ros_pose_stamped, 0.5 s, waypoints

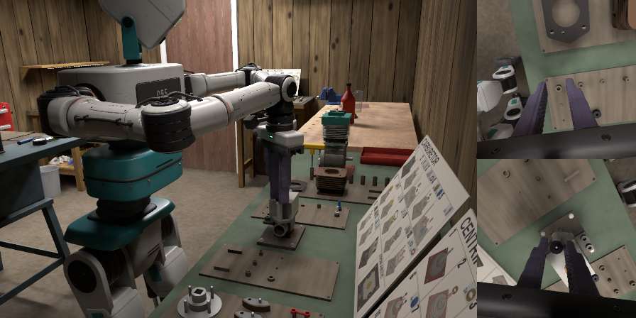R 475 -19 129, 0 1 -100, -77 64 1, 28. L 373 264 96, 0 0 -100, 100 3 0, 30. Base. Camera 732 -863 480, -38 88 -28, 92 39 -3
right_pose: {position: {x: 0.4749, y: -0.0190, z: 0.1292}, orientation: {x: 0.426, y: -0.905, z: -0.004, w: 0.000}}
right_gripper: {position: 0.0275}
left_pose: {position: {x: 0.3726, y: 0.2644, z: 0.0959}, orientation: {x: 0.697, y: 0.717, z: 0.000, w: 0.000}}
left_gripper: {position: 0.0303}
base: {forward: 0.0000, left: 0.0000, turn_left: 0.000}

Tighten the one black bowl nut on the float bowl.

right_pose: {position: {x: 0.4746, y: -0.0189, z: 0.1299}, orientation: {x: 0.430, y: -0.903, z: 0.000, w: -0.002}}
right_gripper: {position: 0.0115}
left_pose: {position: {x: 0.3721, y: 0.2642, z: 0.0958}, orientation: {x: 0.697, y: 0.717, z: 0.001, w: 0.002}}
